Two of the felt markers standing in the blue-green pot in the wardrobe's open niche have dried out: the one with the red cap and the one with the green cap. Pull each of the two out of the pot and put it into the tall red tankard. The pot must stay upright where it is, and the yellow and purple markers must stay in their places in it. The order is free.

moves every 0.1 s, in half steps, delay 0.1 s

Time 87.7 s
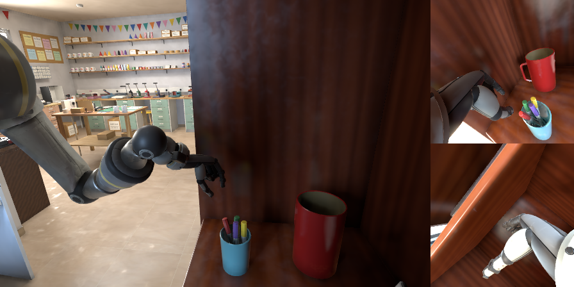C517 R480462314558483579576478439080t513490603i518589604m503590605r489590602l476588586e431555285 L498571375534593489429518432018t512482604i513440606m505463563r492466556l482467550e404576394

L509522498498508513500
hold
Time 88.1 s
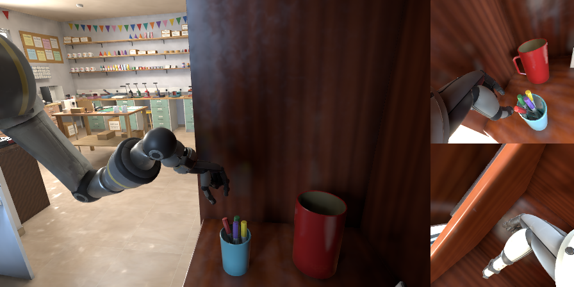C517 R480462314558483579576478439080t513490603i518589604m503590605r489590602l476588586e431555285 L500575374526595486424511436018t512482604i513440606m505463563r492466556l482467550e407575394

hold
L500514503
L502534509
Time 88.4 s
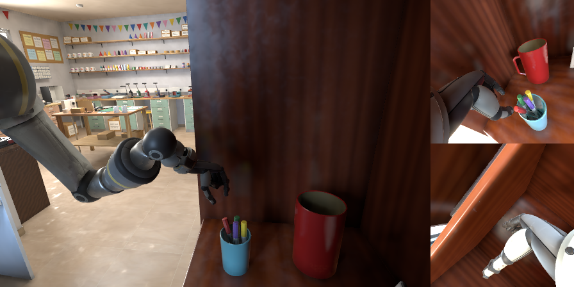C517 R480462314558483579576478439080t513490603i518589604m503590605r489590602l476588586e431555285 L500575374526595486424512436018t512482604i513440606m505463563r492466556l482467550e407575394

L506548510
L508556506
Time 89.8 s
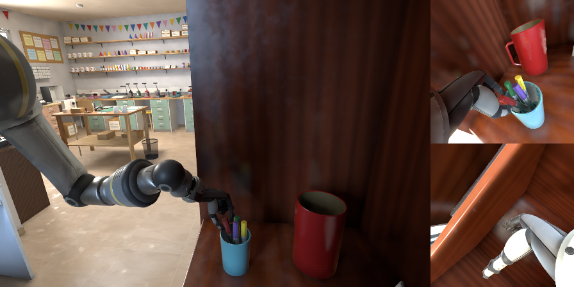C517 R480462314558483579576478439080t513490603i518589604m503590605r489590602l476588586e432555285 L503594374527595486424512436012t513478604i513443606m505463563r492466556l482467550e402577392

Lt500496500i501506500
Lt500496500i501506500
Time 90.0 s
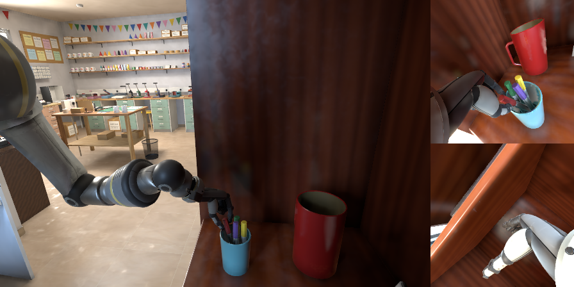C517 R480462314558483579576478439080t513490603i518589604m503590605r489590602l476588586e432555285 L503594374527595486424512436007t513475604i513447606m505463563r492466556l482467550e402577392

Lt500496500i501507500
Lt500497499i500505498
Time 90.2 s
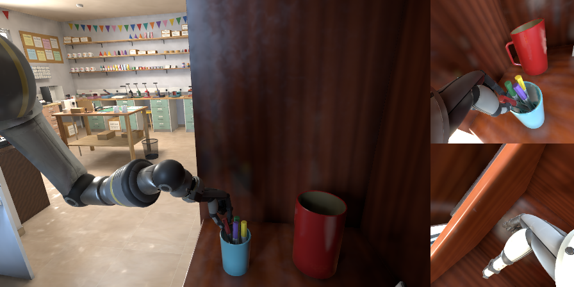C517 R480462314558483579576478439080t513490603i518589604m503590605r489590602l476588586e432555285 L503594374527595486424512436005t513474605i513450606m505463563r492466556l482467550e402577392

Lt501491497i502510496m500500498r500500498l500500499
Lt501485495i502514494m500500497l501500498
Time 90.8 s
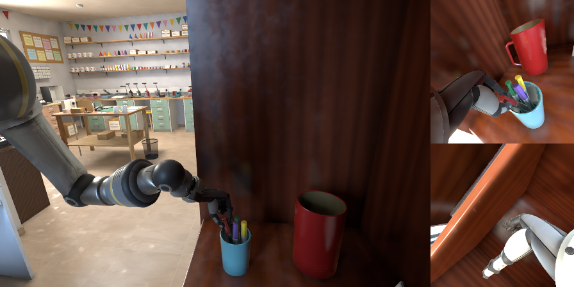C517 R480462314558483579576478439080t513490603i518589604m503590605r489590602l476588586e432555285 L503594374526595486424512436003t513473604i515452606m505463559r492466553l483467548e402577392

Li500515494m500500497r500500498l500500498
L498498501
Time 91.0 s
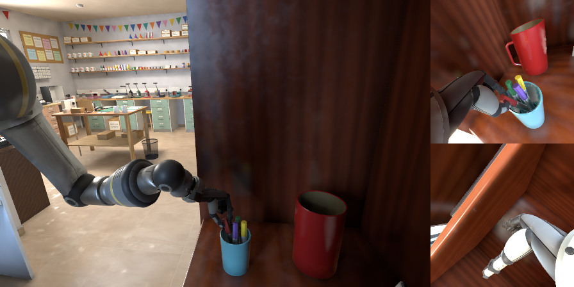C517 R480462314558483579576478439080t513490603i518589604m503590605r489590602l476588586e432555285 L503594374527595486424512435003t513473604i516452606m505463557r492467552l483467547e402577392

L495484507m500500497r500500498l500500498
L491466511
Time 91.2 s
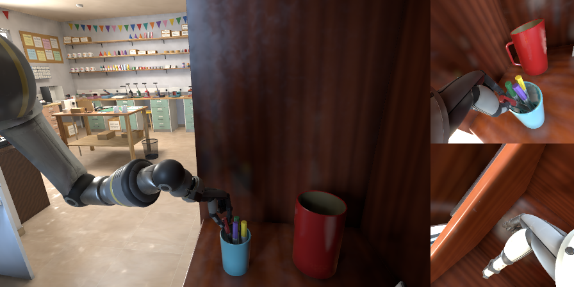C517 R480462314558483579576478439080t513490603i518589604m503590605r489590602l476588586e432555285 L503593374526595486424512435003t513473604i513452605m506463556r492467551l482467546e402577392

L486444515
L483428517m500499498r500499498l500499498
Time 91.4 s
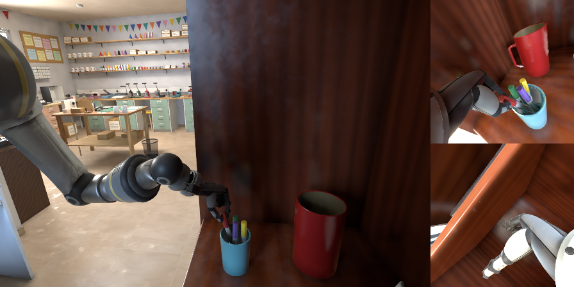C517 R480462314558483579576478439080t513490603i518589604m503590605r489590602l476588586e432555285 L502590375527595486425512435003t513473604i513452605m506463555r492467550l482467545e402577393

L489412515
L495402507e546482513
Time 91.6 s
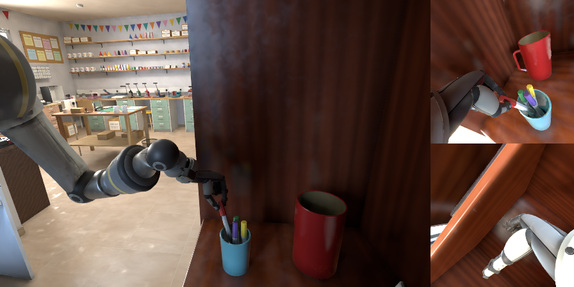C517 R480462314558483579576478439080t513490603i518589604m503590605r489590602l476588586e432555285 L500580377527595486424512435003t513473604i513452605m506462553r492466549l482466544e403576395

L501396502e560478511
L504396499r500499499l500499500e569474503
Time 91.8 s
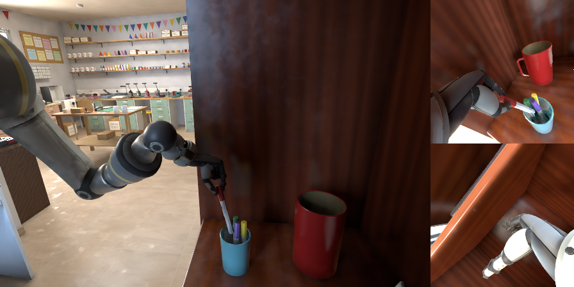C517 R480462314558483579576478439080t513490603i518589604m503590605r489590602l476588586e432555285 L500569378527595486424512435004t513473604i513452605m506462553r492466548l482466543e407574396

L517400495501504502500
L533408492504510502500
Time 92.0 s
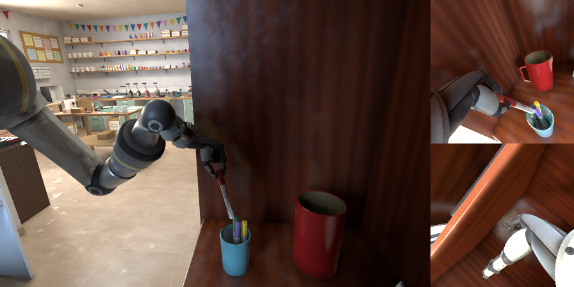C517 R480462314558483579576478439080t513490603i518589604m503590605r489590602l476588586e432555285 L500557378527595486424512436004t513473604i513452605m506462553r492465548l482465543e415571397

L558426487507518505500
L581446483508524506500r499499499
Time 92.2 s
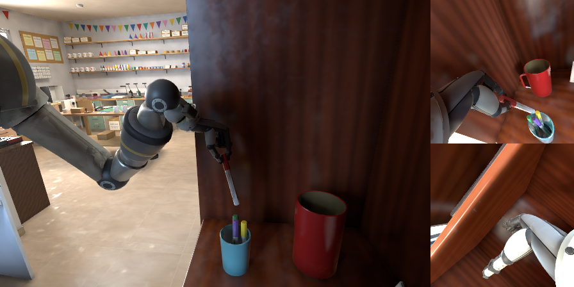C517 R480462314558483579576478439080t513490603i518589604m503590605r489590602l476588586e432555285 L505548377525596487421512440004t513473604i513452605m506462553r492465547l482465543e424567396

L595468481510528505500
L599488477510532505500
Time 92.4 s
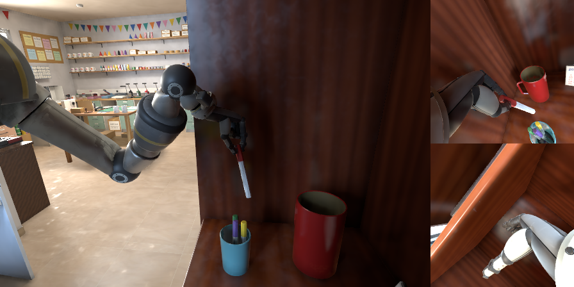C517 R480462314558483579576478439080t513490603i518589604m503590605r489590602l476588586e432555285 L514543375521597488415512448004t513473604i513452605m506462553r492465547l482465543e434561395

L602498477510532505500
L604500476508532503500
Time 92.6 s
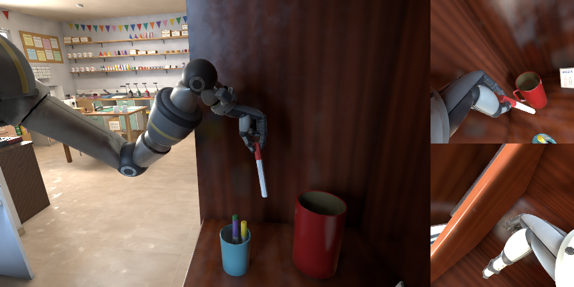C517 R480462314558483579576478439080t513490603i518589604m503590605r489590602l476588586e432555285 L525542372517598489409512460004t513473604i513452605m506462553r491464547l482465543e441555393

L604502476508532503500
L602502477510530505500
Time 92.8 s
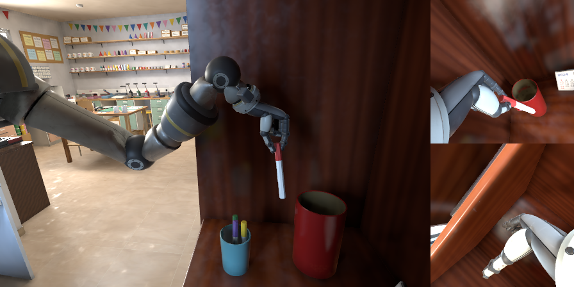C517 R480462314558483579576478439080t513490603i518589604m503590605r489590602l476588586e432555285 L537542370514599491405511471004t513473604i513452605m506462553r491464547l482465543e447550391

L599502477510530505500
L594502476508530503500
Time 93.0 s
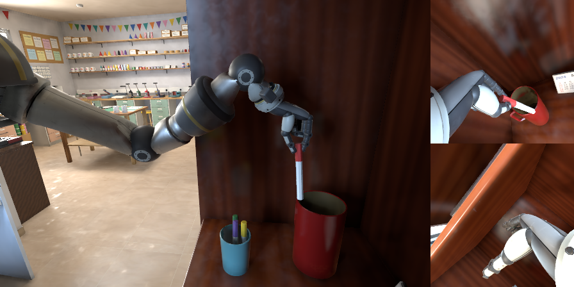C517 R480462314558483579576478439080t513490603i518589604m503590605r489590602l476588586e432555285 L548541367511599493402509482004t513473604i513452605m506462553r491464547l482465543e453543388

L576504481507524502500
L555504487506516500500
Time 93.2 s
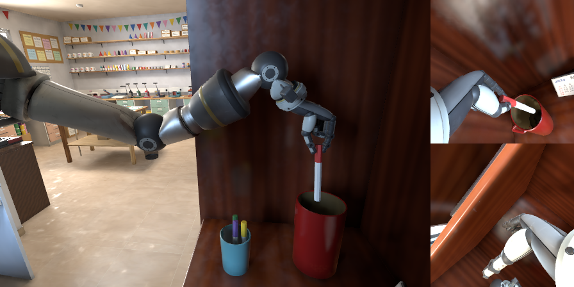C517 R480462314558483579576478439080t513490603i518589604m503590605r489590602l476588586e432555285 L557541365508600495401508493003t513473604i513452605m506462553r491464547l482465543e459534383

L530504492503508500500
hold
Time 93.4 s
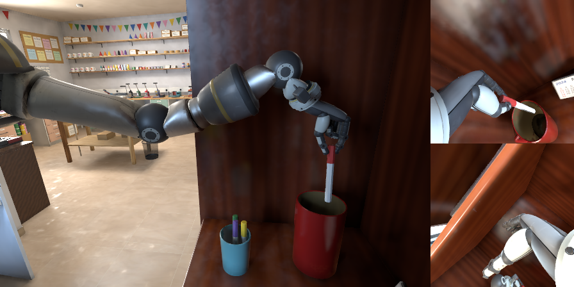C517 R480462314558483579576478439080t513490603i518589604m503590605r489590602l476588586e432555285 L562542364508600496400508499003t513473604i513452605m506462553r491464547l482465543e463528380

hold
hold
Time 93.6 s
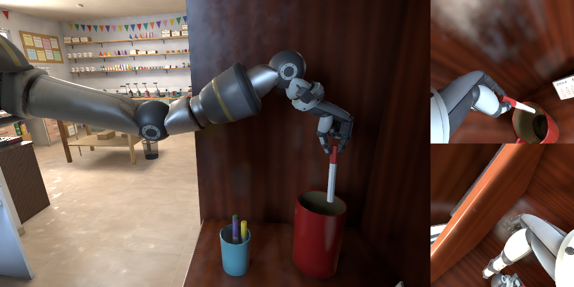C517 R480462314558483579576478439080t513490603i518589604m503590605r489590602l476588586e432555285 L563542364507600496400507499003t513473604i513452605m506462553r491464547l482465543e463526379

L500526500
L502556499
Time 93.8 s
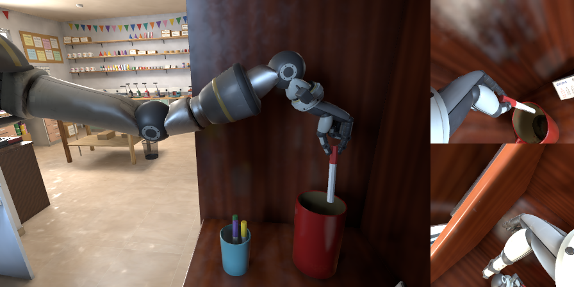C517 R480462314558483579576478439080t513490603i518589604m503590605r489590602l476588586e432555285 L563542364508600496400508499003t513473604i513452605m506462553r491464547l482465543e463526379

L500584497
L499598498
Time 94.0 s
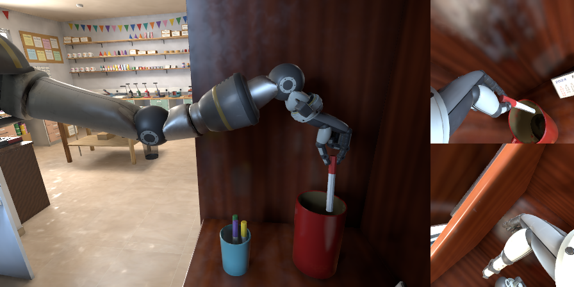C517 R480462314558483579576478439080t513490603i518589604m503590605r489590602l476588586e432555285 L563550364508600496400508499003t513473604i513452605m506462553r491464547l482465543e462529379

L500606500
L501604502
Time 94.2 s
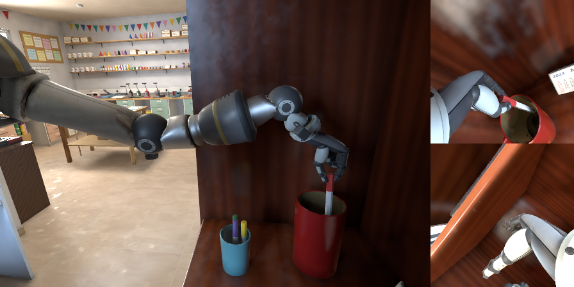C517 R480462314558483579576478439080t513490603i518589604m503590605r489590602l476588586e432555285 L563561363508600496400508499003t513473604i513452605m506462553r491464547l482465543e461533378

L500596500
L499584498502502499500
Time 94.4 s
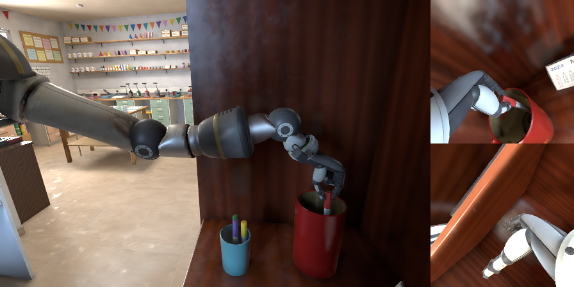C517 R480462314558483579576478439080t513490603i518589604m503590605r489590602l476588586e432555285 L563573364508600496400507499003t513473604i513452605m506462553r491464547l482465543e459537377

L499568498
L498558501500500500500
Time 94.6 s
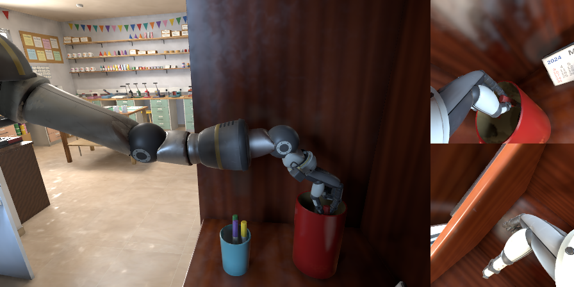C517 R480462314558483579576478439080t513490603i518589604m503590605r489590602l476588586e432555285 L563581363508600497400508500003t513473604i513452605m506462553r491464547l482465543e458538376

L500546500
L502536499t502489497i502512496
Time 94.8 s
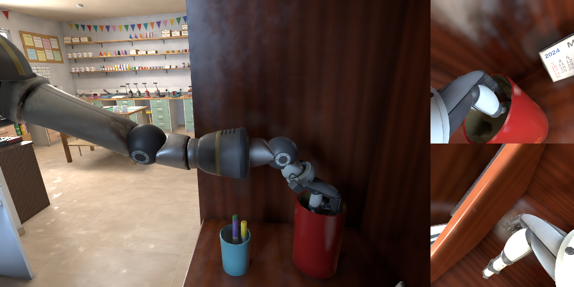C517 R480462314558483579576478439080t513490603i518589604m503590605r489590602l476588586e432555285 L563586364508600497400508499003t513473604i513452605m506462553r491464547l482465543e458539375

L500520500t501496499i501504499
Lt500501500i500499500
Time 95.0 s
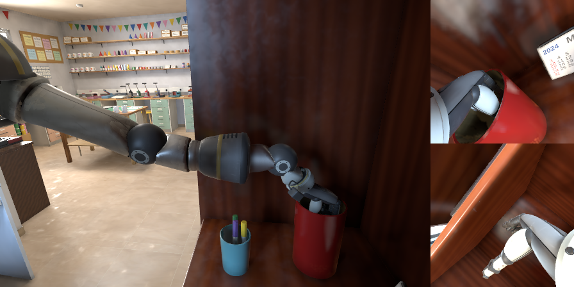C517 R480462314558483579576478439080t513490603i518589604m503590605r489590602l476588586e432555285 L563591363508600497400508499004t513473604i513451606m506462553r491464547l482465543e459538373

hold
Lt500501500i500499500
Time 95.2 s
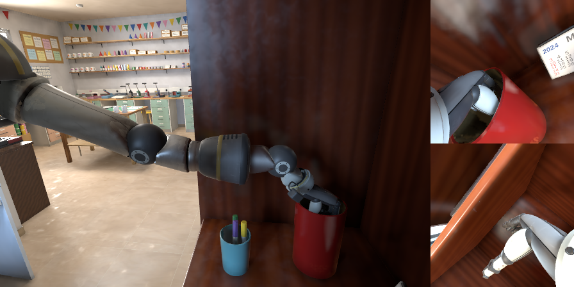C517 R480462314558483579576478439080t513490603i518589604m503590605r489590602l476588586e432555285 L563591363508600497400508499006t513474604i513450606m506462553r491464547l482465543e459538373

hold
Lt500503500i499497500
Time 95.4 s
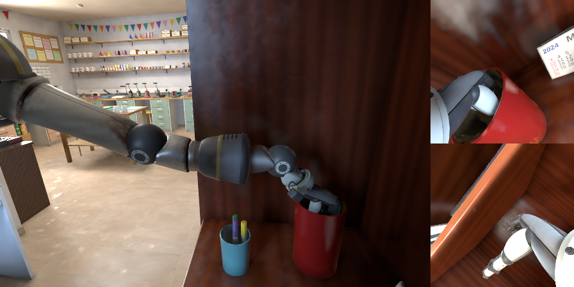C517 R480462314558483579576478439080t513490603i518589604m503590605r489590602l476588586e432555285 L563591363508600497400508499007t513475604i513449606m506462553r491464547l482465543e459538373

Lt500507500i499491499m500501502r500500501l500501502
Lt500508500i499491499m500501503r500501503l501502503
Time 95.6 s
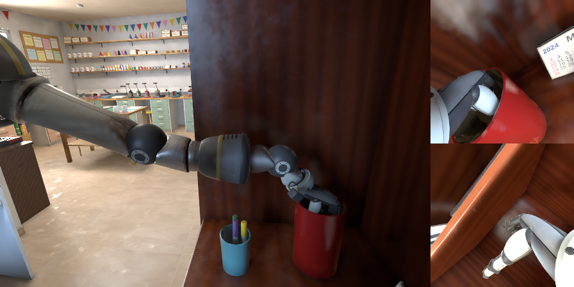C517 R480462314558483579576478439080t513490603i518589604m503590605r489590602l476588586e432555285 L563591364508600497400508499008t513476604i513448606m506462553r491464547l482465543e459538373

Lt500505500m500501506r500502506
Lt500501500i500497500r500501504l500501504
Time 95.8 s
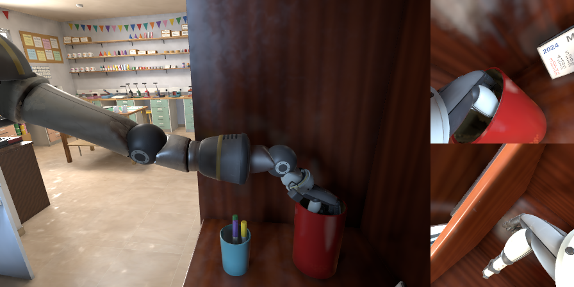C517 R480462314558483579576478439080t513490603i518589604m503590605r489590602l476588586e432555285 L563591364508600497400508499017t513481604i512442605m506463555r491465549l482466545e459538373

Lm500500505l500500503
Lm500500504r500500502l500500503
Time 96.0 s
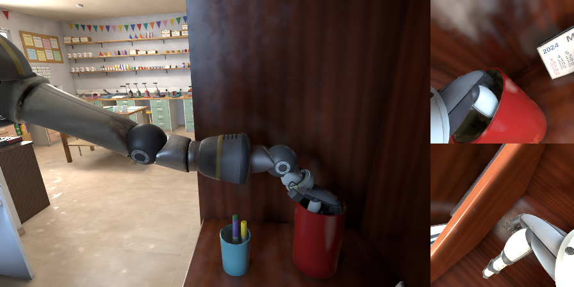C517 R480462314558483579576478439080t513490603i518589604m503590605r489590602l476588586e432555285 L563591364508600497400508499018t513482604i512440605m506463558r491466552l482467547e459538373

hold
Lr500500502
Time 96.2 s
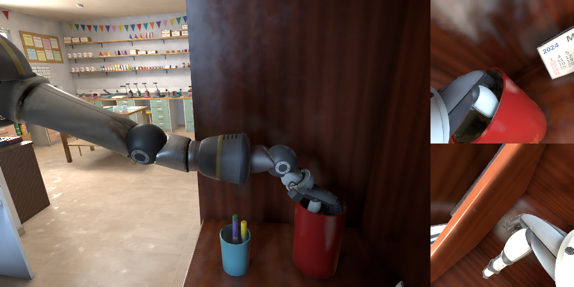C517 R480462314558483579576478439080t513490603i518589604m503590605r489590602l476588586e432555285 L563591364508600497400508499017t513481604i513440605m506463561r491466553l482467549e459538373

Lr500500502l501500501
hold
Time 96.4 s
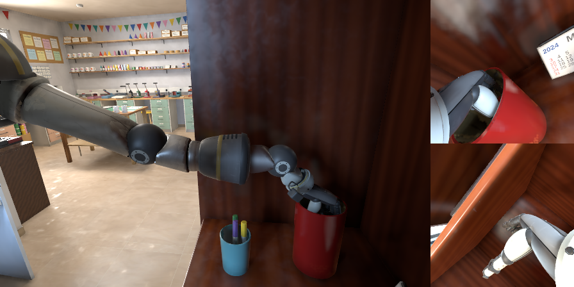C517 R480462314558483579576478439080t513490603i518589604m503590605r489590602l476588586e432555285 L563591364508600497400508499017t513481604i513440605m506463562r491466554l482467549e459538373

hold
hold
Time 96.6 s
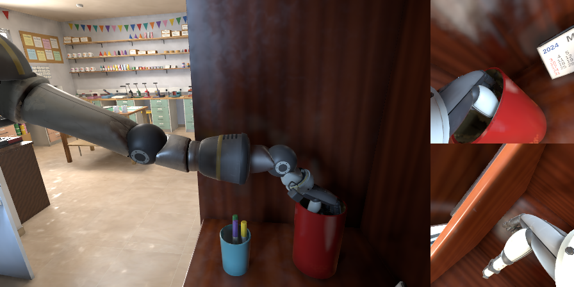C517 R480462314558483579576478439080t513490603i518589604m503590605r489590602l476588586e432555285 L563591364508600497400508499017t513481604i513440605m506463562r491466555l482467550e459538373

L500480500
L500458500
